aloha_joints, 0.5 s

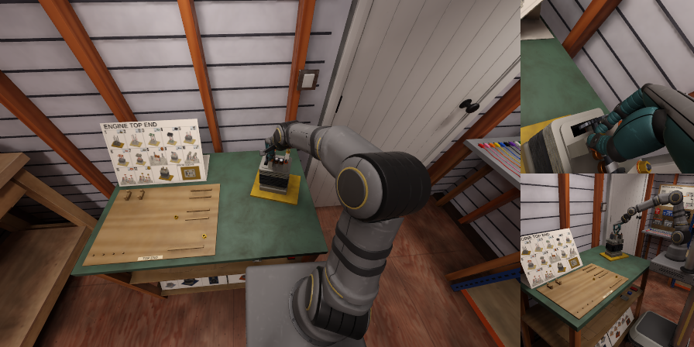R joints 19 16 29 105 -9 24 0, 543 82 230, 0 0 -100, 97 23 0, 0, tips 17 31 104, 15 46 105, 5 37 58. Torso joints 577. Base. Camera 17 155 746, 65 -4 -76, -6 -100 0
[0.326, 0.286, 0.501, 1.835, -0.163, 0.415, 0.006, 0.00, 0.017, 0.031, 0.104, 0.015, 0.046, 0.105, 0.005, 0.037, 0.058, 0.577, 0.000, 0.000, 0.000]

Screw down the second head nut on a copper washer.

[0.329, 0.286, 0.499, 1.834, -0.163, 0.416, 0.004, 0.12, 0.011, 0.024, 0.104, 0.015, 0.053, 0.105, 0.005, 0.037, 0.058, 0.577, 0.000, 0.000, 0.000]
